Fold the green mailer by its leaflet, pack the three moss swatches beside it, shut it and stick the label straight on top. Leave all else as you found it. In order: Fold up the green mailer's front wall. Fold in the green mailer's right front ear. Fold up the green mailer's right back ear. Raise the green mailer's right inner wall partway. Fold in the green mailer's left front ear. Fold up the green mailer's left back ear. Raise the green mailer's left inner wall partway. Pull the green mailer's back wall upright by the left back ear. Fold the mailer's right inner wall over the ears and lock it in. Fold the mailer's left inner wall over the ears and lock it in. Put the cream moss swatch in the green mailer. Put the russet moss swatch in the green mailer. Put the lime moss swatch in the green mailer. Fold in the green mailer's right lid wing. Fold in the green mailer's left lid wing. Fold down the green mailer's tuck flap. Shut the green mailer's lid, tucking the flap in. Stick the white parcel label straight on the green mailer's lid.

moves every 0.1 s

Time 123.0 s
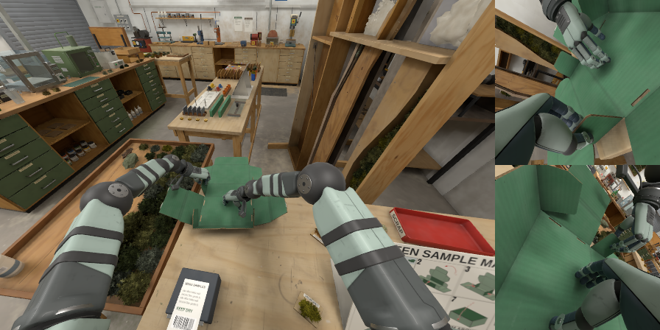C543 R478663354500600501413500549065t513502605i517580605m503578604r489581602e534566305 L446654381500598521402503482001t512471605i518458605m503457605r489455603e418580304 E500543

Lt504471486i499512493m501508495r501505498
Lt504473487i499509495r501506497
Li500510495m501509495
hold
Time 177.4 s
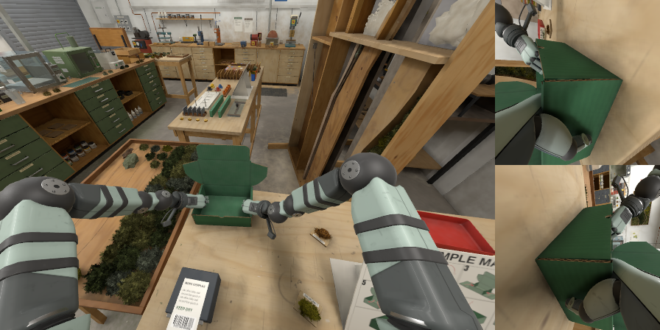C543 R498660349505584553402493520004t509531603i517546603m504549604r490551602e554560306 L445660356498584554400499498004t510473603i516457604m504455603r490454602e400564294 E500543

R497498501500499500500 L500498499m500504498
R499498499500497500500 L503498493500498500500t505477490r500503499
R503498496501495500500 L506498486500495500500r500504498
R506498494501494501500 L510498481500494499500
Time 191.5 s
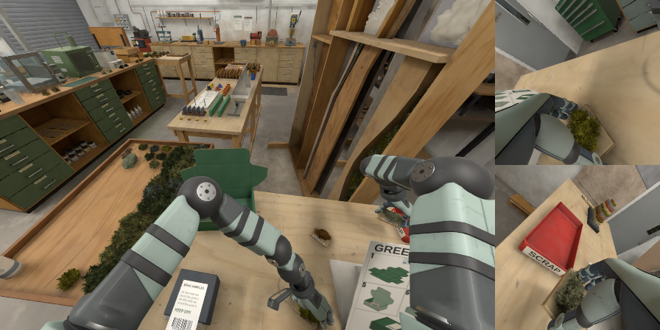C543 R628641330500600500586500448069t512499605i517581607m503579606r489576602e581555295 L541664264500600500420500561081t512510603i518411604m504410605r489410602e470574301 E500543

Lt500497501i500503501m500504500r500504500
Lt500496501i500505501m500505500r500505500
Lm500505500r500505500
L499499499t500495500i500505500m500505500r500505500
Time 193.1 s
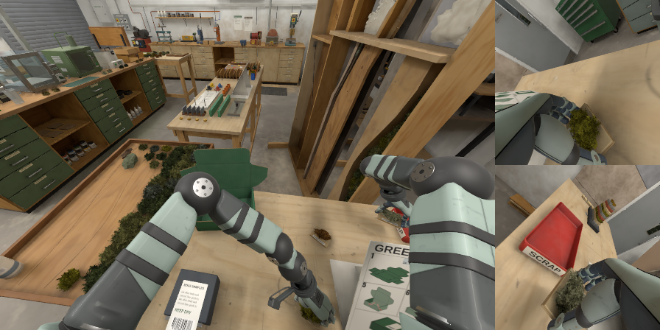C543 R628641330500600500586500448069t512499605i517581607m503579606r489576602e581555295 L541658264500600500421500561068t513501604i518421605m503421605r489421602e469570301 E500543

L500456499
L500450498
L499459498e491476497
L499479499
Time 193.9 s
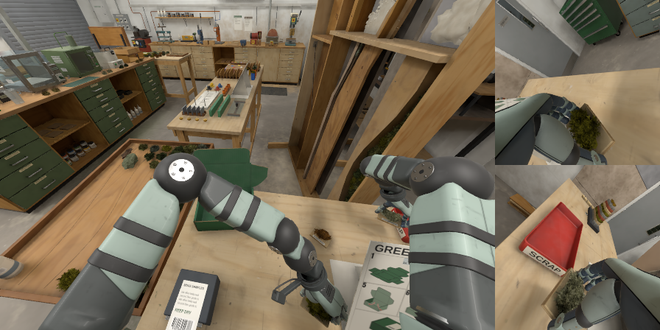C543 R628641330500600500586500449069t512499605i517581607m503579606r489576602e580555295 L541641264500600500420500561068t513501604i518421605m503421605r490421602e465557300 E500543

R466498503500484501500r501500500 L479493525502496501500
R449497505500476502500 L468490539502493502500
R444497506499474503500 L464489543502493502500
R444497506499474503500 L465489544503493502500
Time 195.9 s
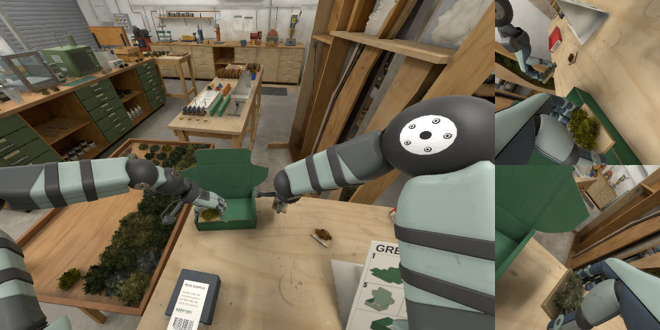C543 R524630338499600496528504596068t513498605i517580607m503578605r490575602e548527287 L462629325489599505402491481068t513501604i518421605m503421605r490421602e395548281 E500543

R453492500502476500500 L455509507499473495500
R452497503502479500500 L456509507500473495500
R451503506502486500500 L455509507500472495500
R450510508502490500500 L455510507499472495500
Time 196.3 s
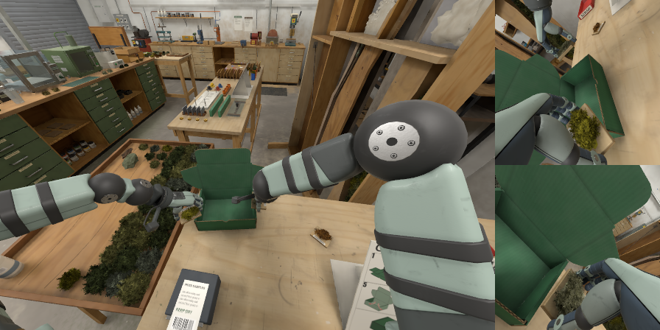C543 R503630341501600499502501600068t513498605i517580607m503578605r490575602e540528287 L443633328496600502417498444068t513501604i518421605m503421605r490421602e381556269 E500543

R448514509501492501500 L455510507499473495500
R460513507501494501500 L465508505499479497500
R482506503 L484503502500489499500i499507500m501504500r499503501
R498501500
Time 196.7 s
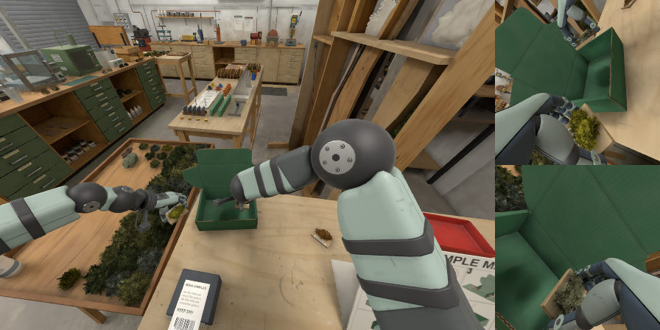C543 R490634343500600500495500600068t513498605i517580607m503578605r490575602e530535290 L432636331500600500434500425068t513501604i517421605m504421605r489421602e377562260 E500543

hold
R503499498t498510501m501494499 L502498498
Li500507501r500501500
hold
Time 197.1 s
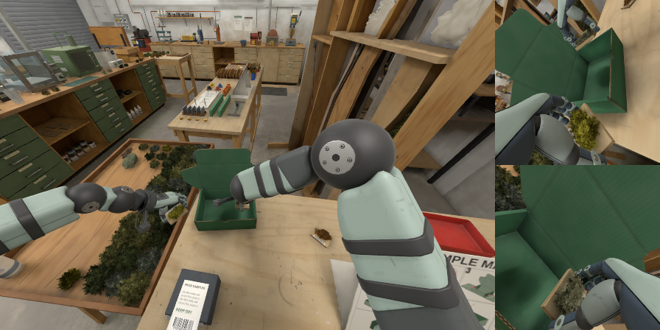C543 R489634343500600500495500600068t512498605i517580607m503578605r490575602e529535290 L431636330500600501433500425068t513501604i517421605m504421605r489421602e376562260 E500543

hold
L502499499
R504500500t501510501 L503498499
R505500500 L503498499
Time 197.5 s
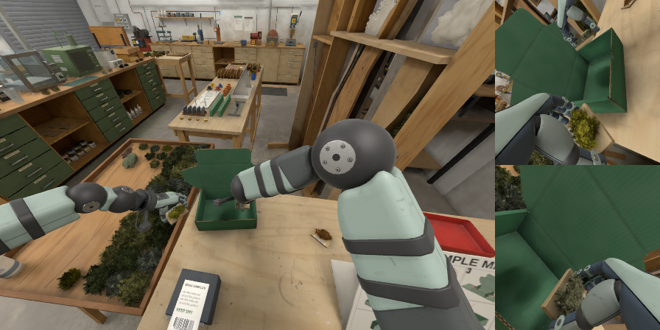C543 R490635343500600500495500600068t512498605i517580607m503578605r490575602e529535290 L431636330500600500433500425068t512501604i517421605m504421605r489420602e376562260 E500543

hold
hold
hold
R499514508e498517511
R498529516e499534521
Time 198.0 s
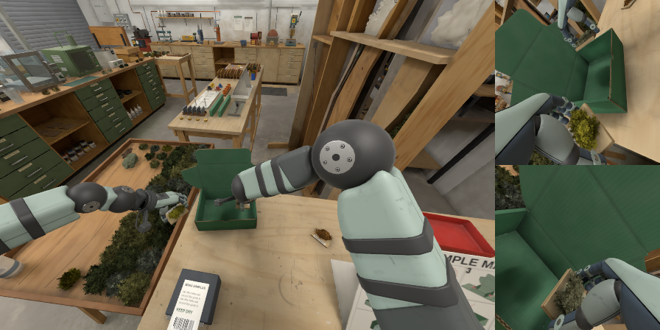C543 R490636345500600500495500600068t512498605i517580607m503578605r490575602e530537292 L432636331500600501433500425068t512501604i517421605m504421605r489420602e376562261 E500543

R499539516e499541523
R500540510e501540520 Lt498486500m500505500r501502500
R501541503e499538516
R501537499e495534511
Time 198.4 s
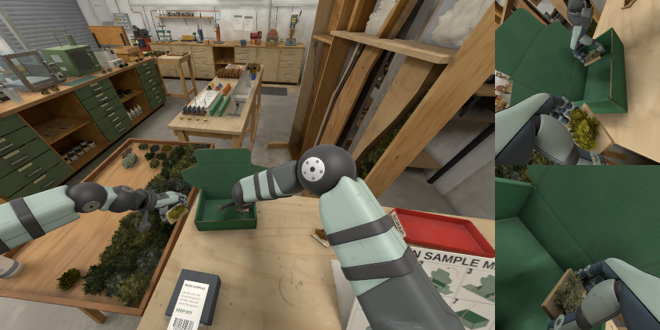C543 R489653349500600499495500600068t512498605i517580607m503578605r490575602e530553299 L432636330500600500433500425068t511501604i517421605m504421605r489420602e376561260 E500543

R501523498e495522506
L501499498t501486501
hold
hold
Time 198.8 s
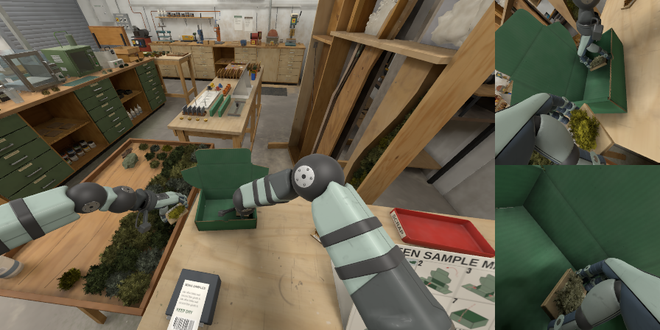C543 R489659350500600500495500600068t512498605i517580607m503578605r490575602e529558301 L432636330500600501433500425068t511501604i518421605m504421605r490420602e376562260 E500543

R501500499
R501502499
R501504498
R501504498
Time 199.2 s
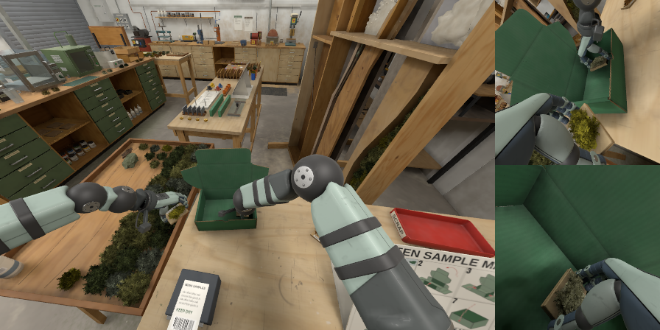C543 R489660350500600500495500600068t512498605i517580607m503578605r490575602e529559301 L432636330500600500433500425068t512501604i518421605m504421605r490420602e376562260 E500543

R501504499
R501505499
R501505499e503509503
R501505499e504511504
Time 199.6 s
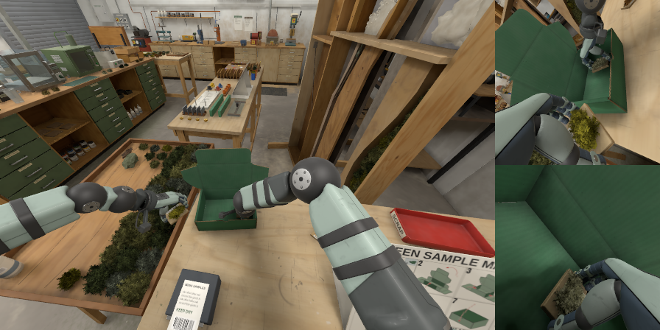C543 R489663350500600500495500600068t513498605i517580607m503578605r490575602e529561302 L432636330500600501433500425068t512501604i518421605m504421605r490420602e376562260 E500543

R501506499500501500500e503513504
R501498499500500500500e498499499
Lt502486501
R501499499499500500500
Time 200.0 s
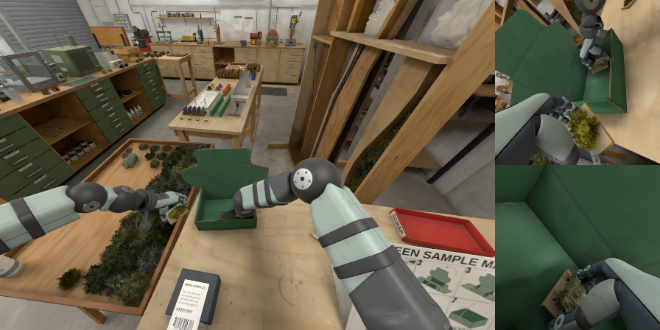C543 R489662350500600501495499600066t513499605i517580607m504576604r490575602e529561302 L432636331500600501433500425068t512501604i518421605m504421605r490420602e376562261 E500543

hold
hold
hold
R501499499500500500500
Lt499486500
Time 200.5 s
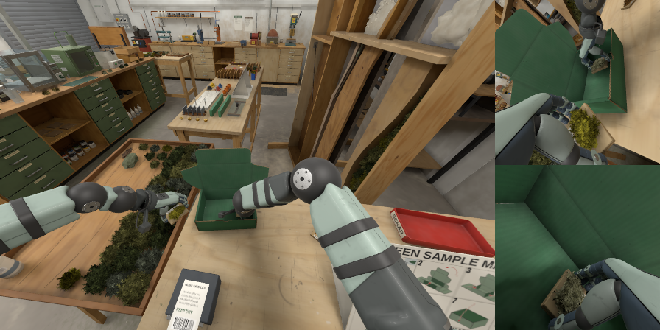C543 R489662350500600501495499600066t512500605i517580607m504576604r490575602e529561302 L432636331500600500433500425068t513501604i518421605m504421605r490421602e376562260 E500543

hold
hold
R501499499
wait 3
Rt501506500m500497500
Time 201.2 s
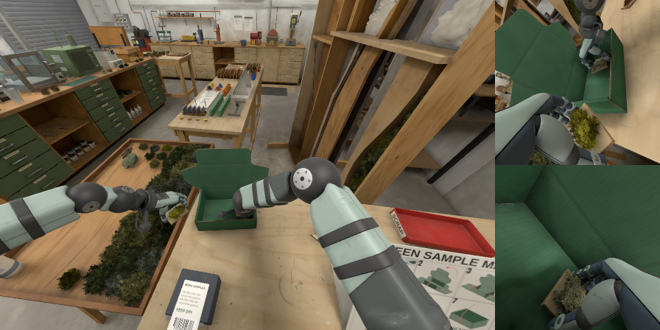C543 R489662350500600501495499600065t512500605i517580607m504576605r490575602e529561302 L432636330500600500433500425068t513501604i518421605m504421605r490421602e376562260 E500543

R502501498t500502500i500499500m500499500
R502502498499500500500t500499500i500501500m500501500
Rr500501500
Rt500499500m500502500r500502500
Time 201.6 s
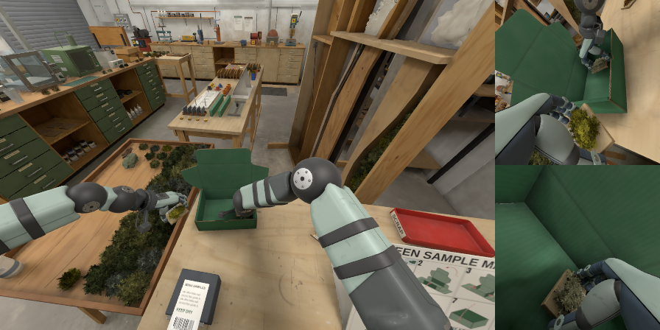C543 R489662350500600500495500600067t513499605i517581607m504577604r490575602e529561302 L432636330500600501433500425068t513501604i518421605m504421605r490421602e376562260 E500543

Ri500501500
Rt500497500m500504500r500503500
Rt500496500m500506501r500504500
Rm500507501
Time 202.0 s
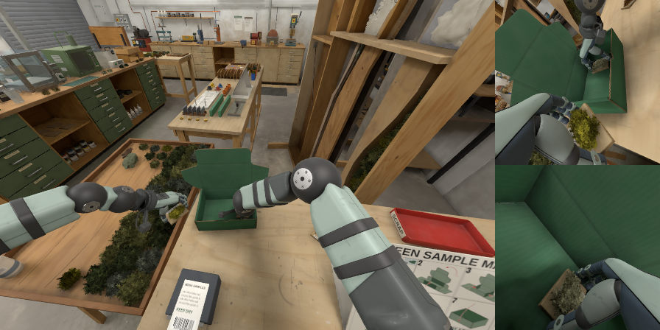C543 R489662350500600500495500600073t512496605i518582607m504580605r490578602e529561302 L432636331500600501433500425068t513501604i518421605m504421605r490421602e376562260 E500543

R501500498m500505500
Rt500499500i500502500m500502500r500502500
Rt500499500i500503499m500502500r500504500
R501498499t500499500i500504499m500502500r500505500 Lt498486501r500503500
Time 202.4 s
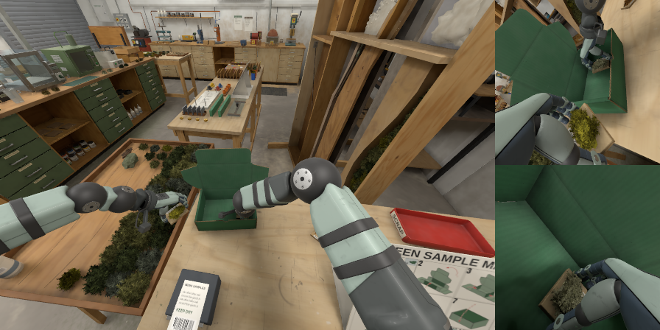C543 R489662350500600500495500600077t512494604i518582606m504585605r490582602e529561302 L432636330500600500433500425068t513501604i518421605m504421605r490421602e376562260 E500543

R501489499t500499500i500505499m500503500r500506500
R501477499i500505498
R501462499t500499500i500504499
R501452499t500499500
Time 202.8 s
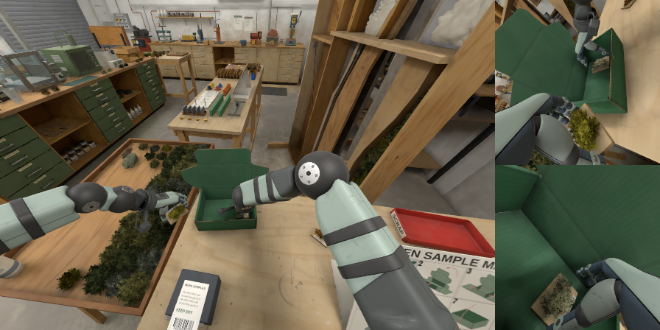C543 R489654349500600500495500600080t512493604i517585606m504588605r490587602e531555300 L432636330500600500433500425068t511501604i517421605m504421605r489421602e376562260 E500543

R501446499i500503499
R501448499t500499500i500501500
R501465499 Lt501486501m499504500
R500486499
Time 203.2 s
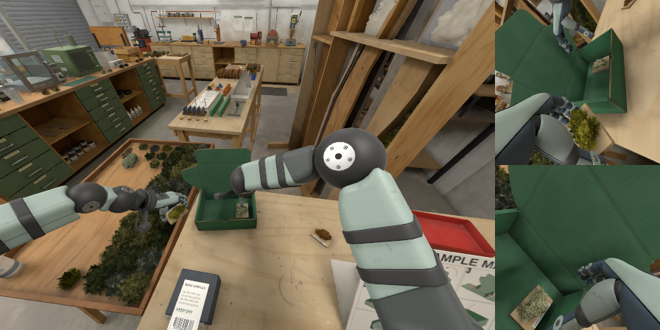C543 R489634350500600500495500600080t512491604i518587605m504588605r490588602e534541296 L432635331500600501433500425068t512501604i517421605m504421605r489421602e376562260 E500543

hold
hold
hold
hold
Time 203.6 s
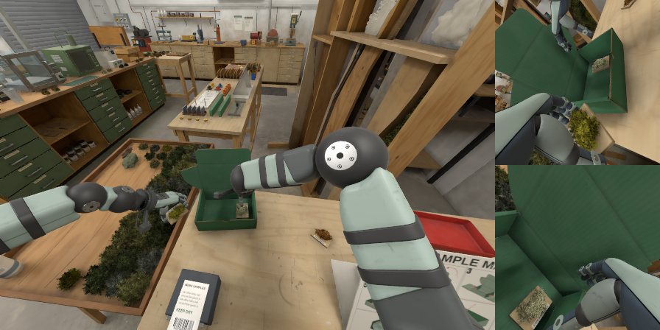C543 R489634350500600500495500600080t512491604i518587605m504588605r490588602e534541295 L432636330500600500433500425068t512501604i517421605m503421605r489421602e376562260 E500543

R514496486498505501500t500498499i500502499m500502500r500502500
R526494474496510502500
R532492468496512503500
R531493468496512503500i500501500
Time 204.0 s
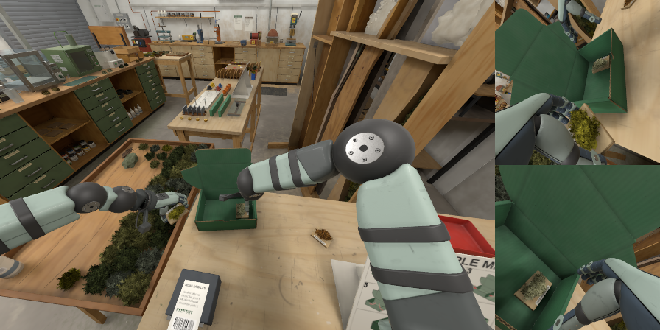C543 R497632341498600496506504600080t512489603i518589604m504589605r490590602e540536293 L432636330500600500433500425068t512501604i517421605m503421605r489421602e376562260 E500543

R531495470495512502500
R531498473494514502500e522494497
R533503477494520502500
R535508481495526501500
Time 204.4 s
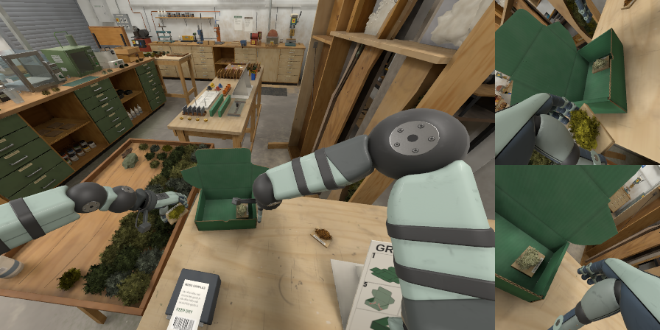C543 R510632330492599490528512595080t512489603i518589604m504589605r490590602e549532292 L431635331500600501433500425068t512501604i517421605m503421605r489421602e376562260 E500543

R537511484495529501500
R537513486495530501500
R538514487495530501500
R538514487495530501500
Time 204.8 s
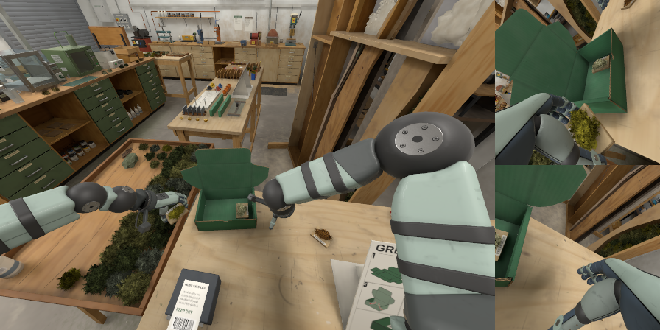C543 R525637325486598487565519574080t512489603i518589604m504589605r490590602e553535293 L431636331500600500433500425068t512501604i517421605m503421605r489421602e376562260 E500543

R538514487494531501500
R537514487494531501500
R536513489495530501500
R535511491496530500500
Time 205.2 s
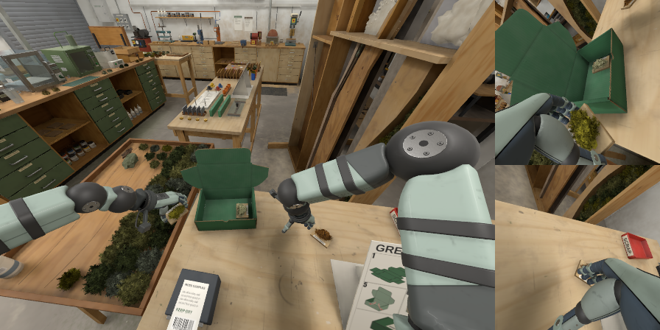C543 R540643320478597487590525537080t512489603i518589604m504589605r490590602e561539295 L431635330500600500433500425068t512501604i517421605m503421605r489421602e376562260 E500543

R534508494497532497500
R532506497498535493500e505515507 Lt499486500m501504500
R530504500499536490500e495512508
R528502502499536490500e490509507
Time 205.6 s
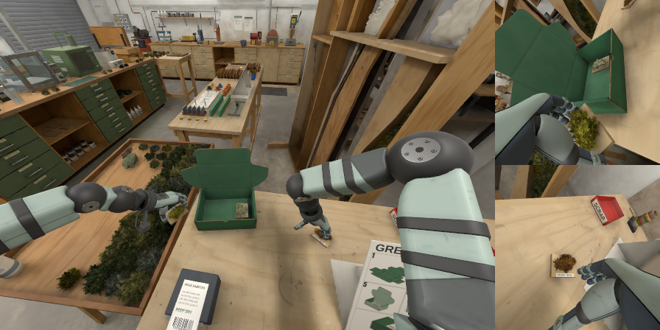C543 R553646319482598495598518488080t512489603i518589604m504589605r490590602e564544297 L431635331500600501433500425068t512501604i517421605m504421605r489421602e375562260 E500543

R528501503499536490500e487508507
R529501503499536490500e489511507
R529502503500536490500e489513508
R527502503500534490500e491515508
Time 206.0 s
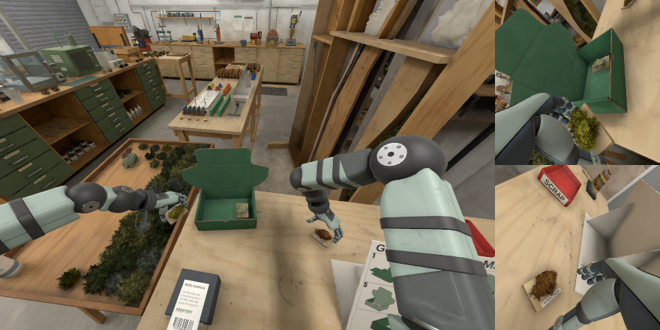C543 R565646321495600500579504439080t512489603i518589604m504589605r490590602e560547299 L431635330500600500433500425068t512501604i517421605m504421605r489421602e376562260 E500543

R517501502500522494500e494511506
R507500500
hold
hold
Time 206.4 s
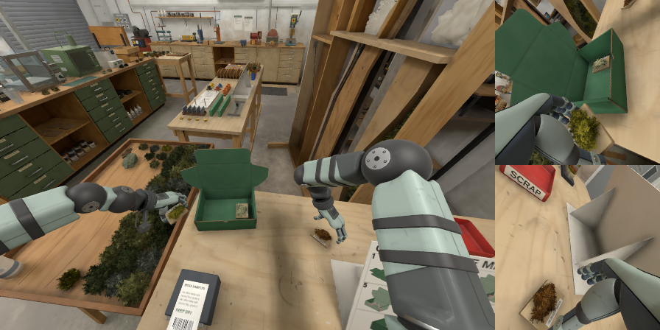C543 R570647322500600500566500425080t512489603i518589604m504589605r490590602e559550300 L431636330500600500433500425068t512501604i517421605m504421605r489421602e375562260 E500543

hold
R502514498500499500500
R503527498500498500500
R502533498
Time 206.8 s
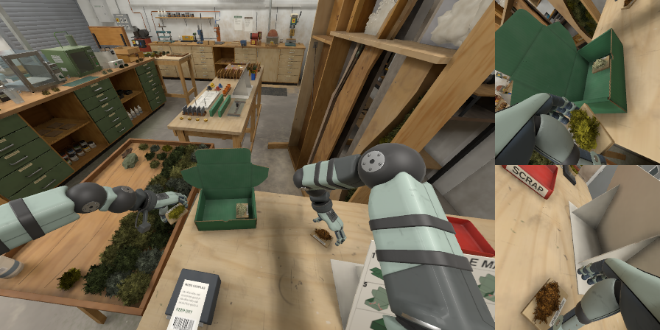C543 R570652322500600500567500426080t512489603i518589604m504589605r490590602e559554302 L431636330500600501433500425068t512501604i517421605m504421605r489421602e376562260 E500543

R501529499
R501517499
R501506499
hold
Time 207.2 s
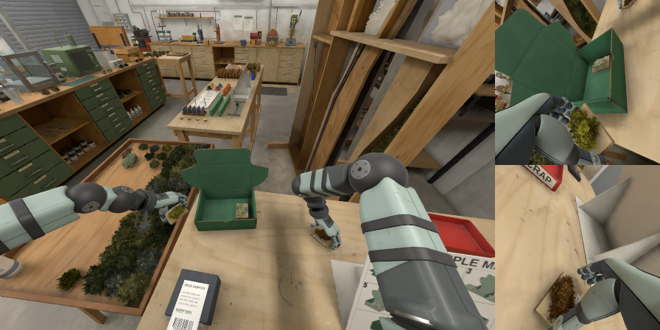C543 R570660322500600500568500426080t512489603i518589604m504589605r490590602e559560304 L431636330500600500433500425068t512501604i517421605m504421605r489421602e375562260 E500543

hold
hold
R501501499
R501504499
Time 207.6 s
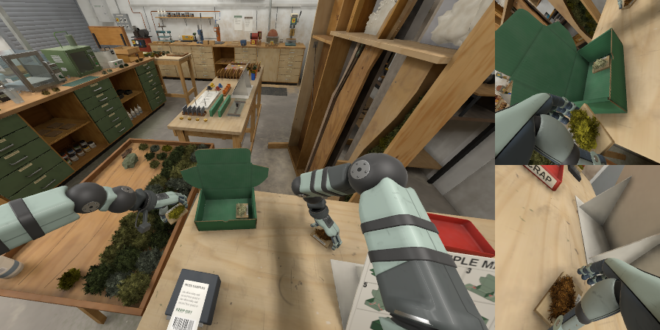C543 R570661322500600500568500426080t512489603i518589604m504589605r490590602e559560304 L431636330500600501433500425068t512501604i517421605m504421605r489421602e376562260 E500543

R501505499
R501505498
R501505498
R501506499 Lt501486501r500503501
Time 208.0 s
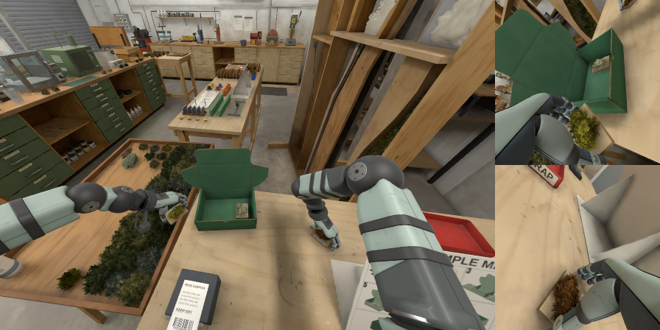C543 R570663321500600500568500426080t512489603i518589604m504589605r490590602e559562304 L431636330500600500433500425068t512501604i517421605m504421605r489421602e376562260 E500543

R500506499
R500505499
R501505499 Lt500486501r500502500
R501499498
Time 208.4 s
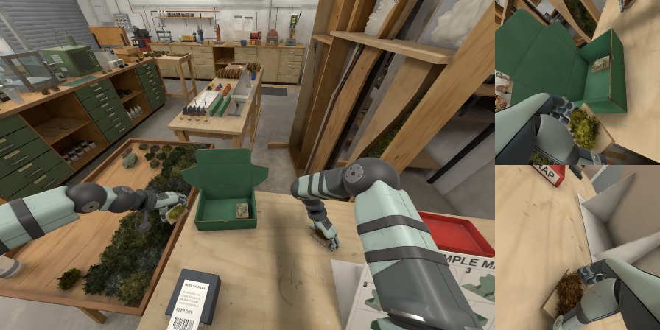C543 R570665322501600500567499426080t512489603i518589604m504590604r490590602e558564305 L431636330500600501433500425068t513501604i517421605m504421605r489421603e376562260 E500543

R501499498
hold
hold
hold
hold
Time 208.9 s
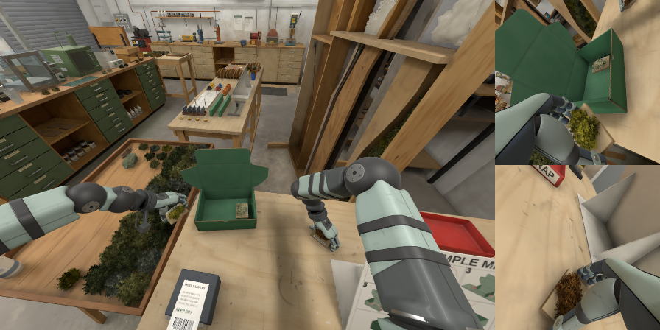C543 R570664322500600500568500426080t512489603i518589604m504590605r490590602e558563305 L431636330500600500433500425068t513501604i517421605m504421605r489421602e376562260 E500543

Rt500504502i500498501m500497501r500498500
Rt500507501i500495501m500494500r500495500
R501499499t500506501
Ri500495500m500495500r500496500
Ri500495500m499494500r500496500
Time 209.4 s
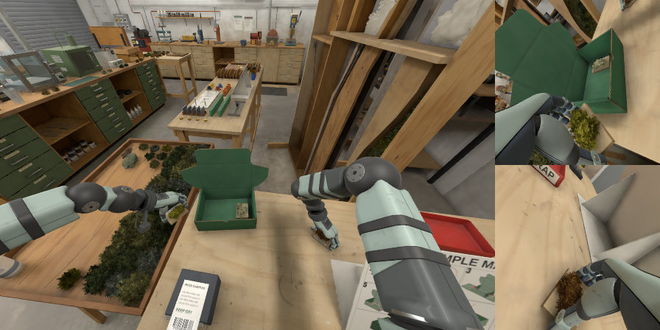C543 R570664322500600500568500426075t512496605i518583605m504584605r490584602e558563305 L431636330500600501433500425068t513501604i517421605m504421605r489421602e376562260 E500543

Ri500495500m499494500r500496500
Rt500502499i500494500m500494500r500496500 Lt499486501
Rt500501500i500495500m500494500r500496500
Rt500502500i500499500m500499500r499495500
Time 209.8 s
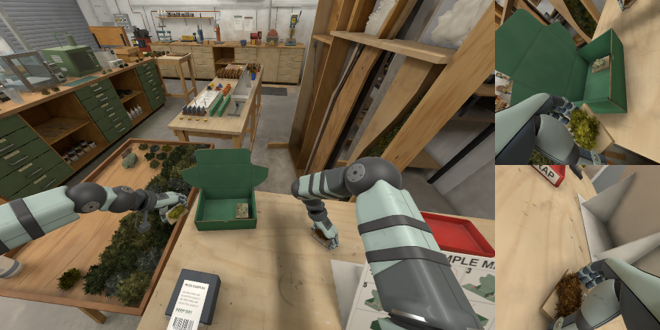C543 R570664322500600500568500426069t512496604i517578605m503578605r490579602e559563305 L431636330500600500433500425068t512501604i517421605m504421605r489421602e376562260 E500543

Rt500508501i500498500r499494500
Rt500513502i500496501m500499500
Rt500515502i500494501m500497500r500499500
R501498499r501499500
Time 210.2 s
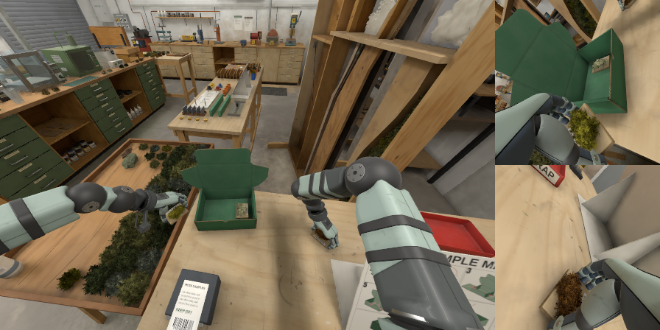C543 R570664322500600500568500426068t513498605i517578605m503578605r489578602e559563305 L431636330500600500433500425068t512501604i517421605m504421605r489421602e376562260 E500543

R501492499t499513501
R500483499t499512501i500493500
R500471499
R501461498
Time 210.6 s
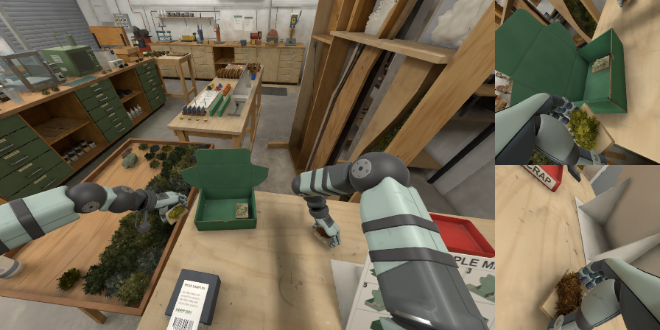C543 R570658322500600500568500426067t513498605i517578605m503578605r490578602e559558303 L431636330500600500433500425068t512501604i517421605m504421605r489421602e375562260 E500543

R501452499
R501454499
R501472499
hold
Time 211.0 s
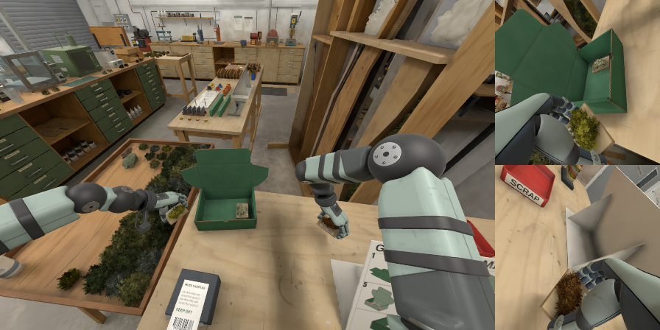C543 R570641322500600500568500426067t513498605i517578605m503578605r490578602e559545299 L431635330500600501433500425068t512501604i517421605m504421605r489421602e376562260 E500543

R501500499
hold
R499499499500496501500
R492494499500486503500
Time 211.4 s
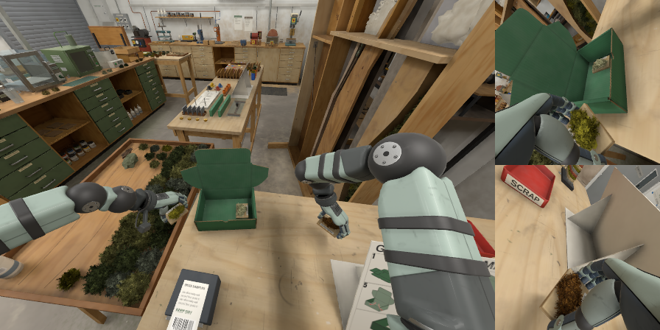C543 R570641322500600500569500428067t513498605i517578605m503578605r490578602e559545298 L431636330500600500433500425068t512501604i517421605m504421605r489421602e375562260 E500543

R486490501501476506500
R484488501501472507500
R483489502501471507500
R481489503501471507500
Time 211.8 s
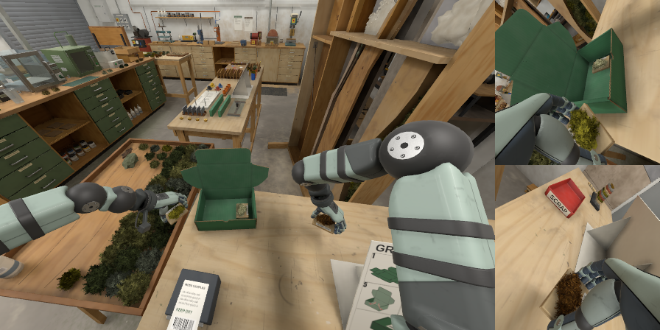C543 R563637323491600499591508458067t513498605i517578605m503578605r490578602e558537294 L431635330500600501433500425068t512501604i517421605m504421605r489421602e376562260 E500543

R478490505501470507500
R473490507501469505500
R468490509502468503500
R463490510502467502500
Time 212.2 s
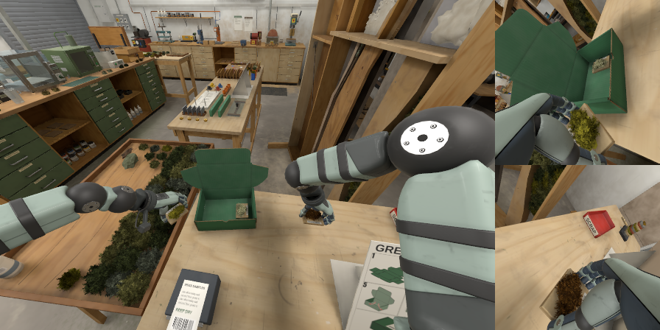C543 R551633326485599495599515502067t513498605i517578605m503578605r490578602e553531290 L431636330500600500433500425068t512501604i517421605m504421605r489421602e375562260 E500543

R461491511502467501500t498512501i500493501
R461491511502467501500
R461491511502467502500
R462491511502468502500
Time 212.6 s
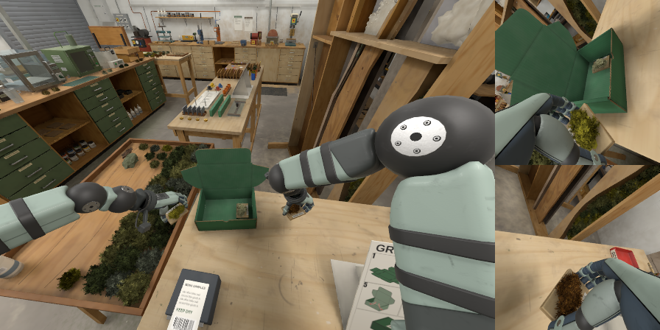C543 R535629330487599491586516549067t512498605i518578605m503578605r490578602e545527286 L431636331500600500433500425068t512501604i517421605m504421605r489421602e376562260 E500543

R462492511502468502500
R460493511502467501500
R458496510503468501500
R455500509504473500500
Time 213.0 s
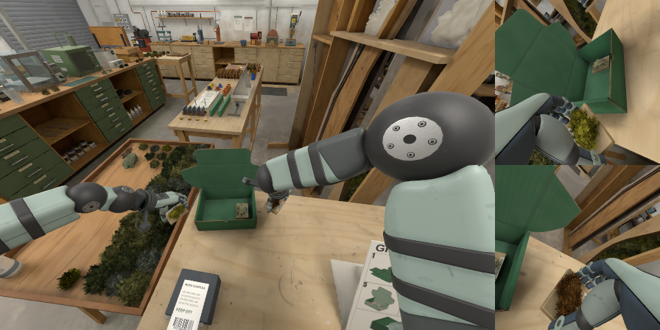C543 R517627335491599488554515583067t512498605i518578605m503578605r490579602e540525284 L431636331500600501433500425068t512501604i517421605m504421605r489421602e376562260 E500543

R452505508505478499500
R451508507505480498500t500512501
R450510505505480498500e473518507
R450510505505481498500e481524513
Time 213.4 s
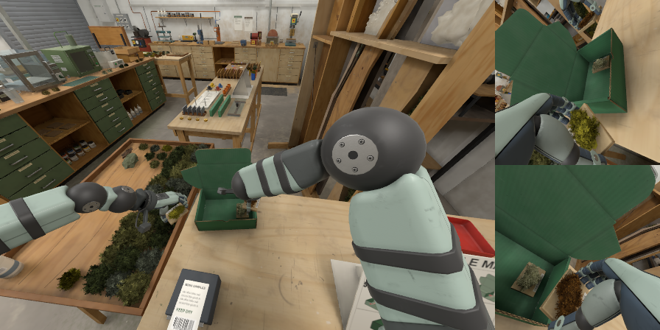C543 R497630339497600493526508596067t512498605i518578605m503578605r490578602e528530286 L432636331500600500433500425068t512501604i517421605m504421605r489421602e376562260 E500543

R450510506505481499500e486529517
R451510506505480499500e487531517
R457509505505482499500e488529514
R475505502503490499500e492519509
